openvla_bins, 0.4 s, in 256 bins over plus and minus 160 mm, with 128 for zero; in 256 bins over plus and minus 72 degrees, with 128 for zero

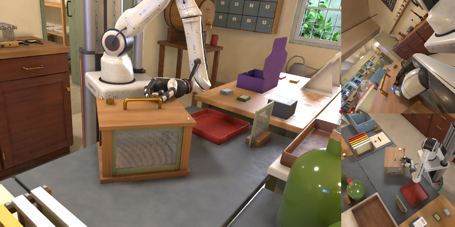R -56 -59 1043, -22 47 -86, -97 -16 16, 10, tips 21 45 176, 22 88 178, 9 64 89, -15 61 80, -31 60 72. Base. Camera 1282, 8 -92 -38

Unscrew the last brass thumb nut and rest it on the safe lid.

128 131 129 128 128 128 0 128 123 129 127 132 130 128 128 128 128 128 128 128 128 128 128 128 128
